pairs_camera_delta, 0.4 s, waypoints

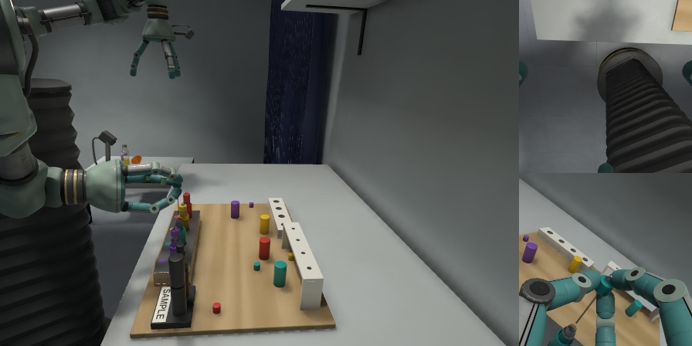R -165 22 604, 90 -1 44, 43 30 -85, 11, tips 0 -14 146, 12 7 146, -12 7 145. L -303 -308 964, -4 94 33, 61 29 -74, 142, tips 0 82 147, 71 -41 147, -71 -41 147. Base. Camera 400, 4 -94 -33

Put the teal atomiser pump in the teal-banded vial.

R: position x=+0 y=+12 z=+4 rotation rx=-0.4 ry=+0.1 rz=+0.3 grip=-11 thumb thumb_x=+0 thumb_y=+17 thumb_z=-8 index index_x=-17 index_y=-15 index_z=-12 middle middle_x=+17 middle_y=-11 middle_z=-10 | L: position x=+0 y=+0 z=+0 | base forward=+0 left=+0 turn_left=+0.0
